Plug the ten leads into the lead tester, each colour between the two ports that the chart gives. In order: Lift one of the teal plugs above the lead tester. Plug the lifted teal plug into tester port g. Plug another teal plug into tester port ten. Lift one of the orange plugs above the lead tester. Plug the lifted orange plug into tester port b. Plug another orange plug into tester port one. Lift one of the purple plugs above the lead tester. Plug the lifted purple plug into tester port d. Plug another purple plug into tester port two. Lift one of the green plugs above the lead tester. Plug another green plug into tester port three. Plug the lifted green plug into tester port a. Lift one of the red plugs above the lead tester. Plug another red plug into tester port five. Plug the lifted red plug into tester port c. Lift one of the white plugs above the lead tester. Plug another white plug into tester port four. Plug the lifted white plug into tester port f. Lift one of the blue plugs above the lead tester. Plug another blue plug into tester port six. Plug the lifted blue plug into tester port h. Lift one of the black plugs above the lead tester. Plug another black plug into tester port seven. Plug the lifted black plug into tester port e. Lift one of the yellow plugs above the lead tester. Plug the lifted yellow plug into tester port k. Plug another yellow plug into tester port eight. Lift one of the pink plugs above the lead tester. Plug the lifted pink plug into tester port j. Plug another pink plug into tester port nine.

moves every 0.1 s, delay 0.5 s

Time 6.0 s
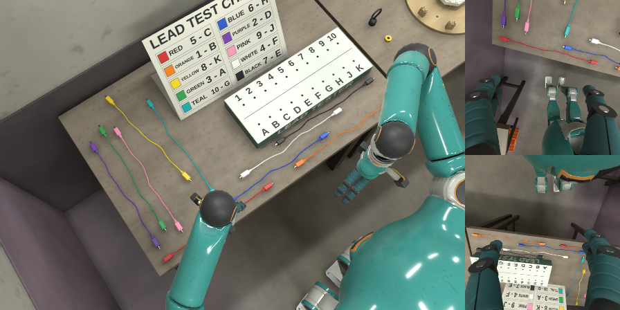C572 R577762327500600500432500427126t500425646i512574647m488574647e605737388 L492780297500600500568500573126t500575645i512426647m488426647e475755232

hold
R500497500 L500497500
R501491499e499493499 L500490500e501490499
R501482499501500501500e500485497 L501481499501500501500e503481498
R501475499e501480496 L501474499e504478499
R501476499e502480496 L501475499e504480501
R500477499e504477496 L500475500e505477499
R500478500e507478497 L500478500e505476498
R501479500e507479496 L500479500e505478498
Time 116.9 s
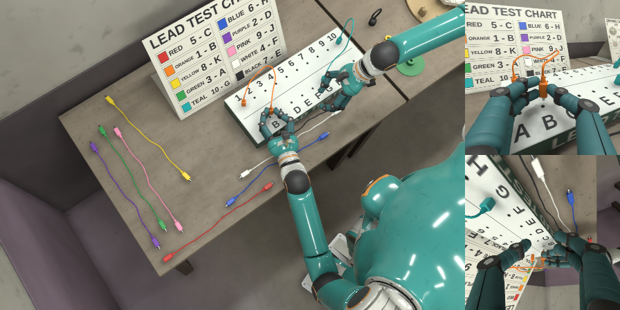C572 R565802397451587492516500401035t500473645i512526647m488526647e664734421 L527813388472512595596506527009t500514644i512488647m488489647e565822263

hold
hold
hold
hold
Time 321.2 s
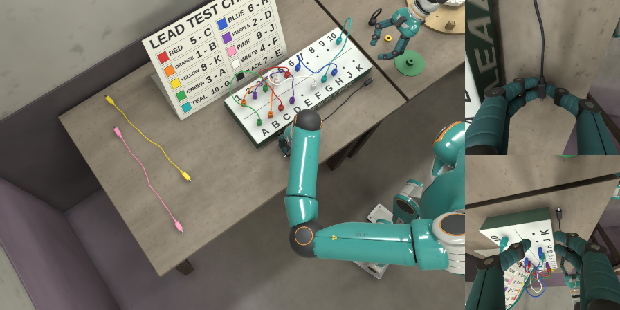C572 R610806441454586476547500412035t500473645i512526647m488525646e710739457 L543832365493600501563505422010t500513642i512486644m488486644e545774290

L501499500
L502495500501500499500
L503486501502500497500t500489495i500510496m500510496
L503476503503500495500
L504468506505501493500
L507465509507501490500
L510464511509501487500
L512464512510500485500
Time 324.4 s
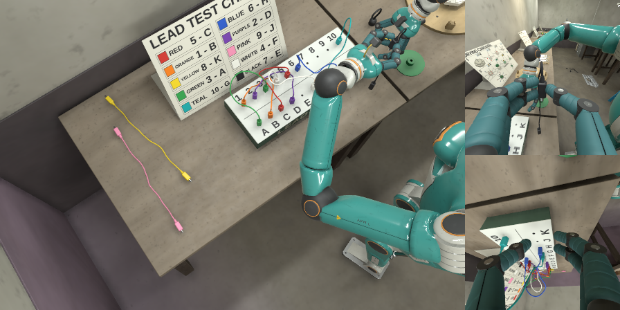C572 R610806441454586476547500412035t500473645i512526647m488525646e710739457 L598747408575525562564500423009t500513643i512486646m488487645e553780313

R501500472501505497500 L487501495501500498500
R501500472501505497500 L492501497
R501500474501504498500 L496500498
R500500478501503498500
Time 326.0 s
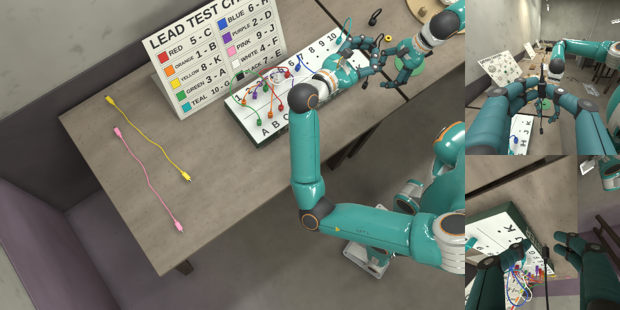C572 R611807417458590485534500406035t500473645i512526647m488525646e702741458 L582742401575514565566500425009t500512643i512486646m488487645e552782307

hold
hold
hold
hold
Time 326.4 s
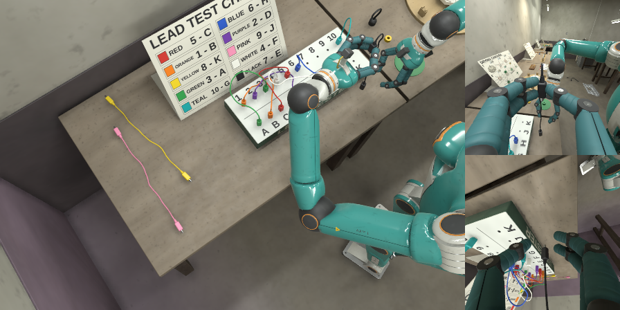C572 R611807417458590485534500406035t500473645i512526647m488525646e702741458 L582742401575514565566500425009t500512643i512486646m488487645e552782307

hold
hold
hold
hold
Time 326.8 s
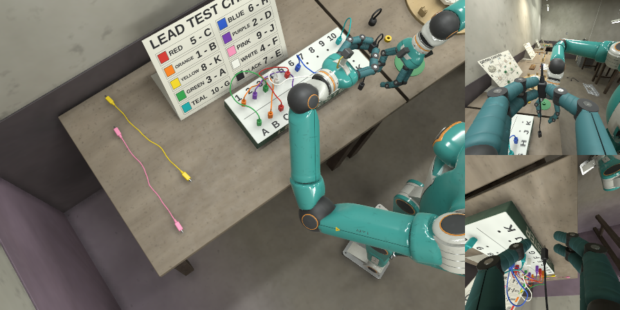C572 R611807417458590485534500406035t500473645i512526647m488525646e702741458 L582742401575514565566500425009t500512643i512486646m488487645e552782307

hold
hold
hold
hold
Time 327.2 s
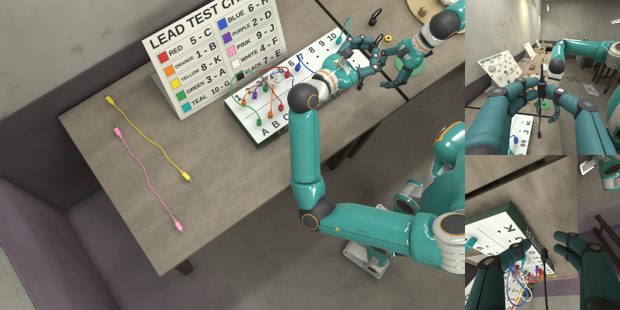C572 R611807417458590485534500406035t500473645i512526647m488525646e702741458 L582742401575514565566500425009t500512643i512486646m488487645e552782307

hold
hold
hold
hold
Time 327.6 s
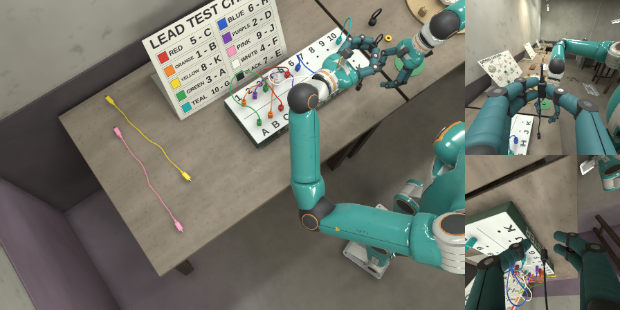C572 R611807417458590485534500406035t500473645i512526647m488525646e702741458 L582742401575514565566500425009t500512643i512486646m488487645e552782307

hold
hold
hold
hold
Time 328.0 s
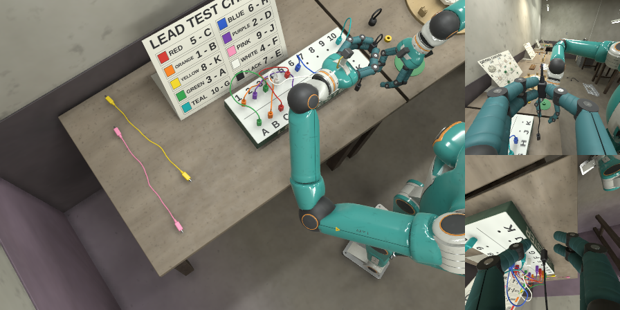C572 R611807417458590485534500406035t500473645i512526647m488525646e702741458 L582742401575514565566500425009t500512643i512486646m488487645e552782307

hold
hold
hold
hold
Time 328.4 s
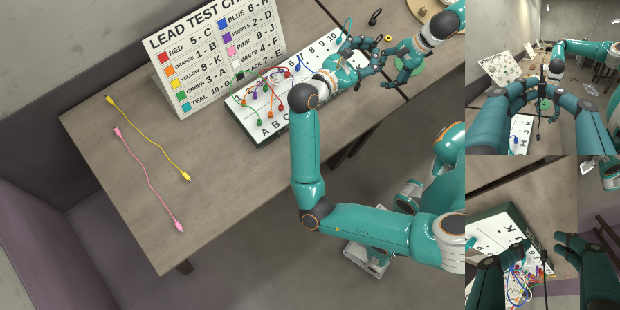C572 R611807417458590485534500406035t500473645i512526647m488525646e702741458 L582742401575514565566500425009t500512643i512486646m488487645e552782307

R498500499500499499500
R495501498500498498500
R489501498500496497500
R484502498500494496500t500501500i500499500
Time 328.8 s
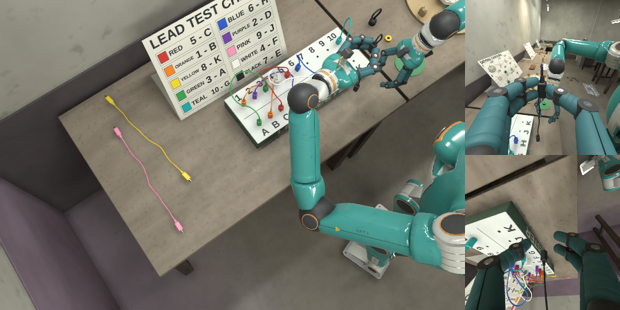C572 R611807417458590485534500406035t500473645i512526647m488525646e702741458 L582742401575514565566500425009t500512643i512486646m488487645e552782307

R480502497500493494500t500504499i500497499m500498500
R478503496500492494500t500503500i500497500m500497500
R476503493500494496500t500503500i500497500m500498500
R476503491500496497500t500507498i500494499m500494499
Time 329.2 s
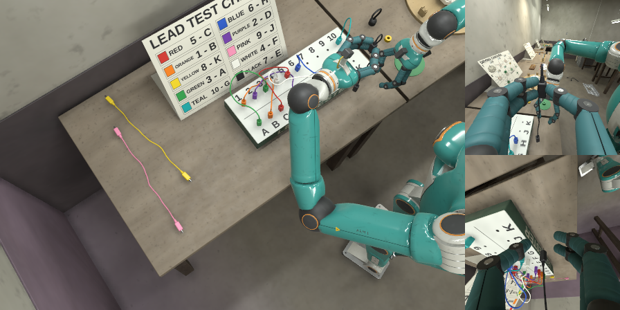C572 R610807417461591484536499407035t500473645i512526647m488525646e700741458 L583742401575514565566500425009t500512643i512486646m488487645e552782307

R479503491t500501500i500499500m500499500
R483503491t500505499i500496499m500496499e479502497
R488503494t500499502i500500501m500499501
R493501497t500502500i500498500m500498500
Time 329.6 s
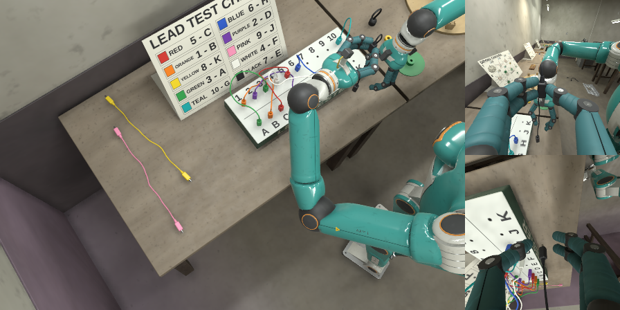C572 R601808415470593480546496411030t500476645i512523646m488524646e688744458 L582742401575514565566500425009t500512643i512486646m488487645e552782307

R497500499t500498501i500501501m500500501
hold
hold
Rt500501500i500499500
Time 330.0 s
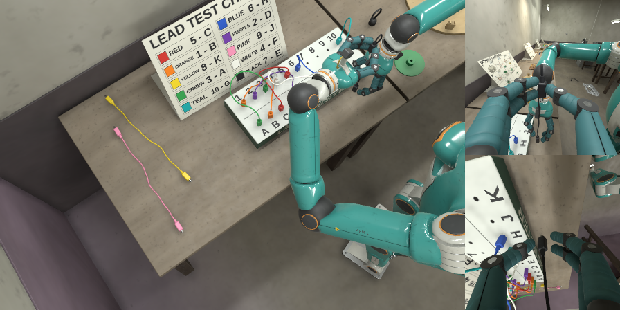C572 R593809411472594479548495412022t500480644i512520646m488520646e676747456 L582743401575514565566499424009t500512643i512486646m488487645e552782307

Rt500501500m500499500
Rt500504500i500495500m500496500
Rt500505500i500495500m500495500
Rt500505500i500495500m500495500
Rt500505500i500494500m500495500
Rt500505500i500494500m500495500
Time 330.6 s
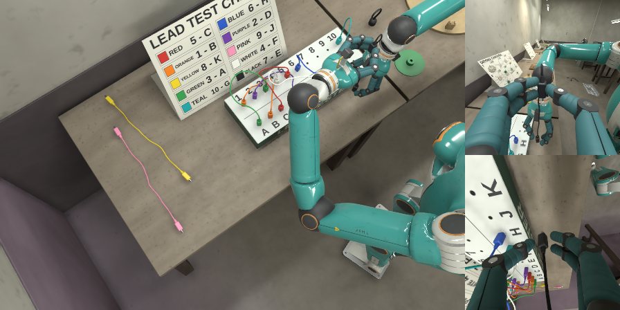C572 R592810411472594480548495412023t500480645i512520647m488520647e674747456 L582742401575514565566500425009t500512643i512486646m488487645e552782307

Rt500505500i500494500m500495500
Rt500499500i500499500m500494500
Rt500504498i500496498m500497499
Rt500510495i500491496m500494497
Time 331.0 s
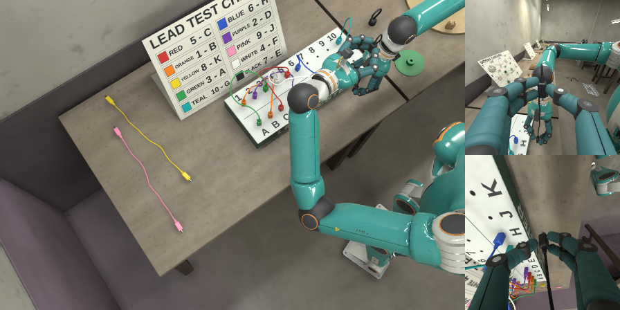C572 R592810411472594480548495412014t500484645i512515647m488516647e674747456 L582742401575514565566500425009t500512643i512486646m488487645e552782307

Rt500514494i500490495m500493496
Ri500490496
Ri500489496m500495498
Rt500511496
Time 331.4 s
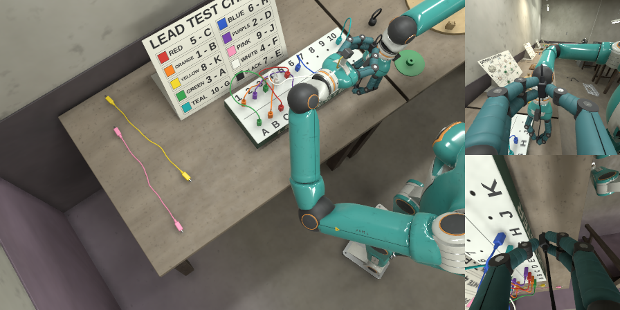C572 R592810411472594480548495412009t500486646i512512648m488511647e674747456 L582742401575514565566500425009t500512643i512486646m488487645e552782307

hold
R499497500 L499502500500498500500
R498494502 L499505499500496500500
R496487504500499499500 L498509497501493500500
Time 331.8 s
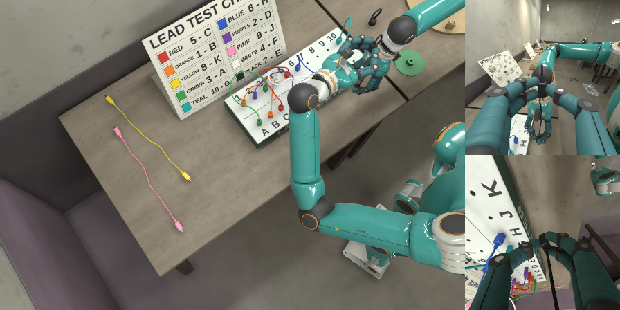C572 R592810411472594480548495412005t500488645i512512647m488509646e674747456 L582742401575514565566500425009t500512643i512486646m488487645e552782307

R494480506501499498500 L496512496500490500500
R491475507501499498500 L495515495500487500500
R489473508500499498500 L494518494500485500500
R487476510500499498500 L494519494500485500500
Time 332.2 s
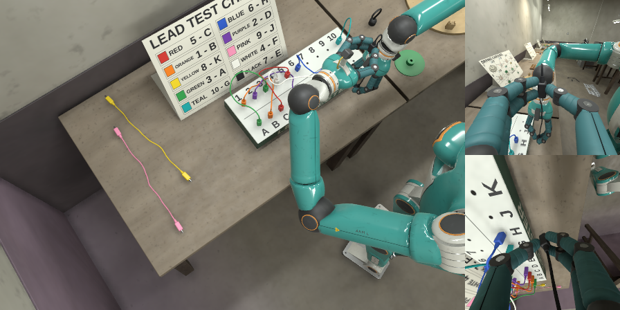C572 R591809411472594480548495412005t500489645i512512647m488510646e674747456 L582743401573514566567500426009t500512643i512486646m488487645e552782307

R485480512501499498500t500510496i500487495 L494518494500485500500
R481488515501499498500 L495519494499485500500
R478493519501499497500 L495520494499485500500
R477496519501499497500 L495519495500485500500
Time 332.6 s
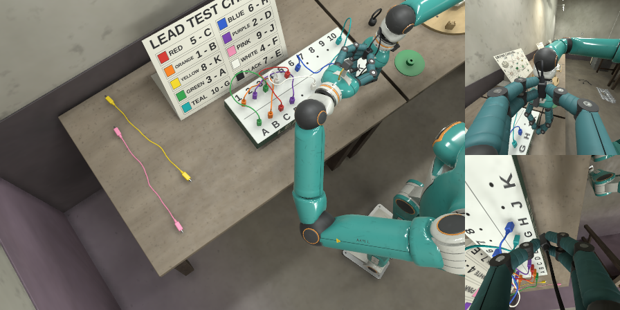C572 R588800413475595480549495413005t500489645i512512647m488509646e672743456 L580749400562514578578500438009t500512643i512486646m488487645e553787299

R476497519501499498500e478496491 L494519495500485500500
R476497520501498498500e477496489 L495519495500485500500
R476497521501499498500e476497488 L496519495500485500500
R476498519501499498500t500511495i500487494 L495521496500485500500
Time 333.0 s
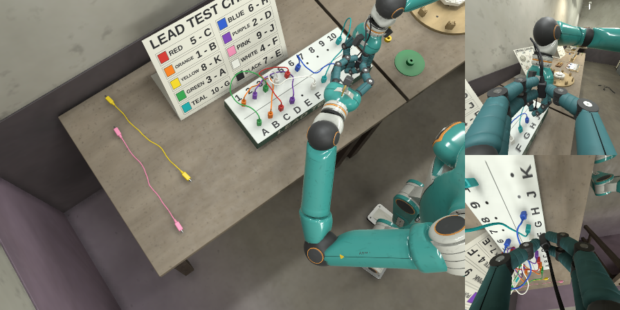C572 R581793419478596480550494414005t500489645i512512647m488509646e666739454 L577757397542515589590500457009t500512643i512486646m488487645e556794287

R477499518501499498500t500512494i500486494m500493497 L494524497499485500500
R478499518501499498500t500514493i500484493m500492496 L494527497499485500500
R480503517t500512494i500486494m500493497 L495533497500484500500
R486511512501499499500t500510495i500487494m500495498 L496537497500484501500
